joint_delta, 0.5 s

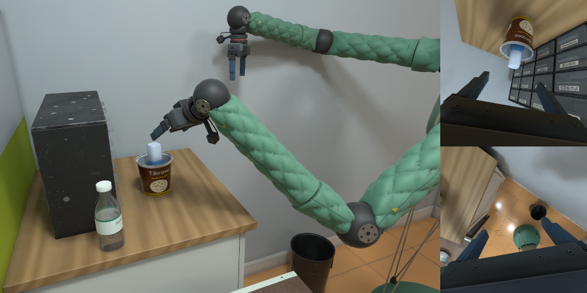R joints 95 15 -81 76 -88 101 -119, 885 61 329, 0 0 -100, 0 -100 0, 110. L joints 37 26 12 93 45 -87 156, 929 520 229, 75 -30 -59, 37 93 0, 98. Torso joints 742. Camera 480 1258 511, 35 -87 -36, -93 -37 0

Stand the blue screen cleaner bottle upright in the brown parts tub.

R500500500499500500499500 L498506504510507491506512
